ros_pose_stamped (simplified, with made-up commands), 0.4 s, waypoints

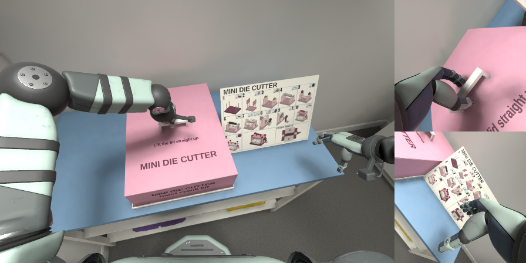R 386 -404 244, 0 0 -100, 94 33 0, 81, tips 13 -11 103, 18 89 104, 3 90 105, -10 90 102. L 573 91 177, 0 0 -100, -100 -9 0, 35, tips 13 -15 105, 20 -63 105, 5 -64 105, -8 -34 56. Base. Head 0 55. Camera 127 -3 741, 58 0 -82, -1 -100 0
right_pose: {position: {x: 0.3863, y: -0.4037, z: 0.2438}, orientation: {x: 0.579, y: 0.815, z: -0.002, w: 0.002}}
right_gripper: {position: 0.0806}
right_thumb: {thumb_x: 0.0131, thumb_y: -0.0107, thumb_z: 0.1030}
right_index: {index_x: 0.0177, index_y: 0.0890, index_z: 0.1043}
right_middle: {middle_x: 0.0033, middle_y: 0.0896, middle_z: 0.1053}
right_ring: {ring_x: -0.0104, ring_y: 0.0903, ring_z: 0.1021}
left_pose: {position: {x: 0.5726, y: 0.0913, z: 0.1773}, orientation: {x: -0.738, y: 0.675, z: 0.002, w: 0.001}}
left_gripper: {position: 0.0354}
left_thumb: {thumb_x: 0.0128, thumb_y: -0.0153, thumb_z: 0.1046}
left_index: {index_x: 0.0196, index_y: -0.0630, index_z: 0.1055}
left_middle: {middle_x: 0.0054, middle_y: -0.0635, middle_z: 0.1055}
left_ring: {ring_x: -0.0084, ring_y: -0.0338, ring_z: 0.0559}
base: {forward: 0.0000, left: 0.0000, turn_left: 0.000}
head: {pan: -0.006, tilt: 0.954}

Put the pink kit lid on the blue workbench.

right_pose: {position: {x: 0.3862, y: -0.4036, z: 0.2439}, orientation: {x: 0.579, y: 0.815, z: -0.002, w: 0.002}}
right_thumb: {thumb_x: 0.0125, thumb_y: -0.0103, thumb_z: 0.1033}
right_ring: {ring_x: -0.0106, ring_y: 0.0899, ring_z: 0.1022}
left_pose: {position: {x: 0.5723, y: 0.0914, z: 0.1773}, orientation: {x: -0.738, y: 0.675, z: 0.001, w: 0.001}}
left_gripper: {position: 0.0244}
left_thumb: {thumb_x: 0.0128, thumb_y: -0.0213, thumb_z: 0.1046}
left_index: {index_x: 0.0196, index_y: -0.0580, index_z: 0.1055}
left_middle: {middle_x: 0.0054, middle_y: -0.0585, middle_z: 0.1055}
left_ring: {ring_x: -0.0084, ring_y: -0.0338, ring_z: 0.0553}
base: {forward: 0.0000, left: -0.0001, turn_left: 0.000}
